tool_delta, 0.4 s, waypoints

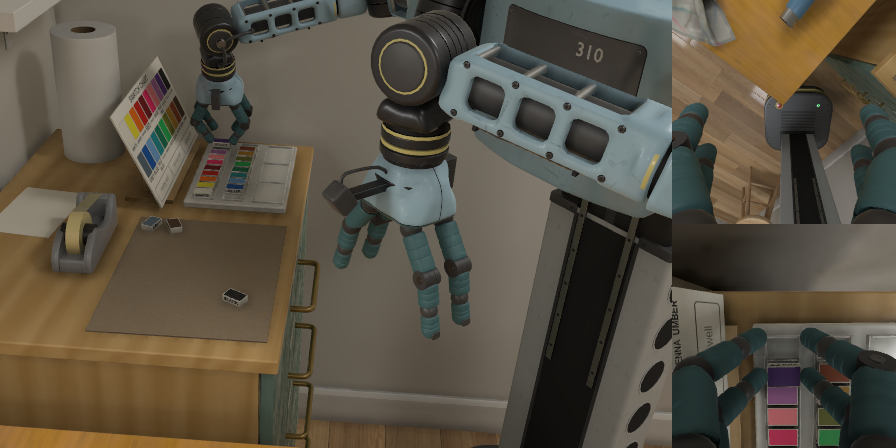R -177 600 1384, 1 95 30, 100 0 -3, 25, tips 19 -21 131, 19 20 131, -19 21 131, -19 -21 131. L 84 420 630, 0 100 0, -59 0 81, 112, tips 19 66 131, 19 -66 131, -19 -66 131, -19 66 131. Base. Camera 1446, 3 49 87, 100 -6 0

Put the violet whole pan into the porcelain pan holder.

R497499503500501501501t500500500i500500500m500495498r500506499 L500500500500500500500 B500500500
